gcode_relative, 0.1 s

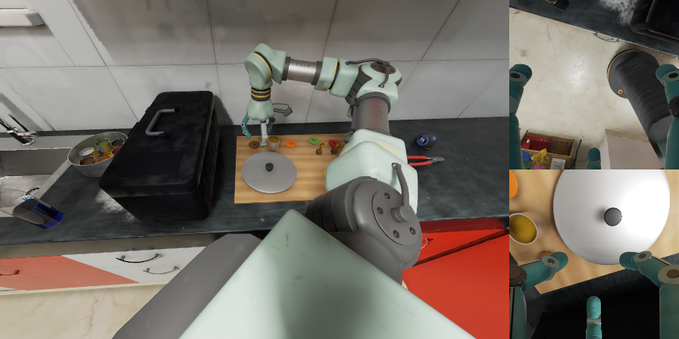R 408 -454 154, 0 1 -100, 9 100 1, 66, tips 0 -42 147, 35 20 147, -36 20 146. L 522 191 435, 0 0 -100, 0 -100 0, 142, tips 0 82 147, 71 -41 147, -71 -41 147. Base. Head -48 48. Camera 78 -60 544, 45 -50 -75, -74 -67 0

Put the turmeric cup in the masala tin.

T1 G91 G1 X3.7 Y-20.4 Z-7.5 A-0.1 B0.1 C1.6 S65.9
